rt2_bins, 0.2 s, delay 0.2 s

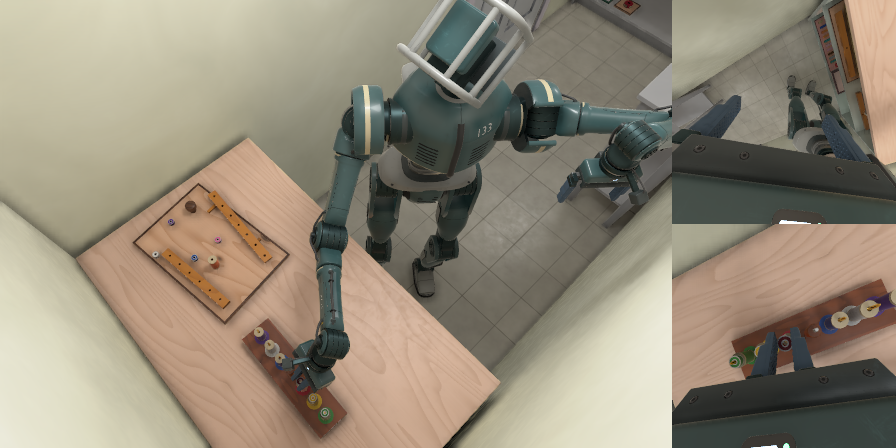R 626 -405 139, 24 -44 -87, -87 -49 0, 19. L 289 279 455, 0 0 -100, 0 -100 0, 110. Base. Camera 828 -302 1421, -45 0 -89, 3 100 -1

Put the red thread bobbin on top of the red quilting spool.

0 128 128 124 128 128 128 217 128 128 128 128 128 128 0 128 128 128
